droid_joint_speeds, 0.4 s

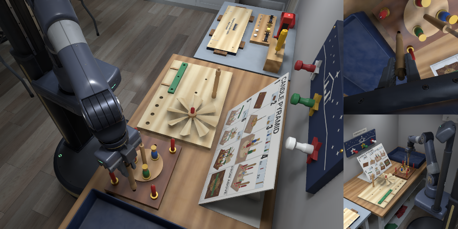R joints 29 40 68 3 64 -25, 550 -255 174, 14 -2 -99, 9 100 -1, 19. Torso joints 479. Base. Camera 811 -456 774, -33 55 -77, 86 51 0

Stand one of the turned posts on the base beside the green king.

[0.00, 0.00, 0.01, 0.00, -0.01, 0.00, 0.91, 0.000, 0.000, 0.000, 0.000]
